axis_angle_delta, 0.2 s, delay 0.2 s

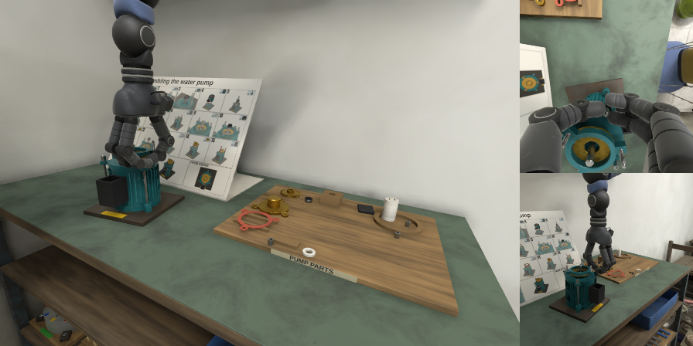R 637 -128 128, 0 0 -100, -96 28 0, 0, tips 0 -13 158, 15 7 158, -15 13 160. Base. Camera 141 -498 303, 93 20 -30, 22 -97 4

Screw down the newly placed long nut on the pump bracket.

position: -0.5 0.3 0.0; rotation: 0.01 0.00 -1.00 32.8; gripper: 0.0; thumb: 0.0 0.1 -0.1; index: 0.0 -0.1 -0.1; middle: 0.0 -0.2 -0.1
base: 0.0 0.0 0.0
